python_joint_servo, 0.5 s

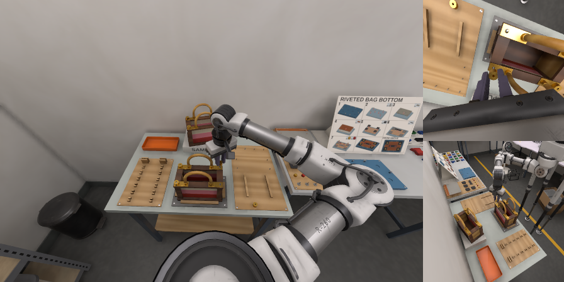R joints 65 90 -83 124 -86 96 -152, 637 -20 171, 0 0 -100, -52 85 0, 18. Torso joints 676. Base. Camera 252 3 665, 72 3 -70, 4 -100 0
arm.servo_j([1.131, 1.578, -1.450, 2.167, -1.499, 1.668, -2.651])
arm.gripper.move(0.018)
torso.move(0.676)
base.move(0.000, 0.000, 0.000)

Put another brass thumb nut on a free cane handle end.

arm.servo_j([1.133, 1.562, -1.481, 2.170, -1.529, 1.651, -2.652])
arm.gripper.move(0.000)
